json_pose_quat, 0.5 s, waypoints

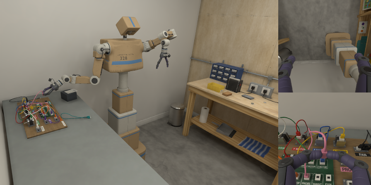R -65 -787 148, 2 -88 -47, -100 -2 0, 6, tips 0 -12 130, 0 11 130. L 313 263 379, 0 0 -100, 0 -100 0, 126, tips 0 75 146, 0 -74 147. Base. Camera 1571 -1012 814, -72 57 -38, 60 80 6
{"right": {"position": [-0.065, -0.787, 0.148], "rotation": [0.360, 0.613, -0.598, 0.369], "gripper": 0.006, "thumb": [0.000, -0.012, 0.130], "index": [0.000, 0.011, 0.130]}, "left": {"position": [0.313, 0.263, 0.379], "rotation": [0.000, 1.000, 0.001, -0.001], "gripper": 0.126, "thumb": [0.000, 0.075, 0.146], "index": [0.000, -0.074, 0.147]}, "base": [0.000, 0.000, 0.000]}

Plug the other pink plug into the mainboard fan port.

{"right": {"position": [-0.084, -0.767, 0.071], "rotation": [0.395, 0.586, -0.600, 0.375], "gripper": 0.000, "thumb": [0.000, 0.003, 0.120], "index": [0.000, -0.014, 0.110]}, "left": {"rotation": [0.000, 1.000, 0.001, 0.000]}}
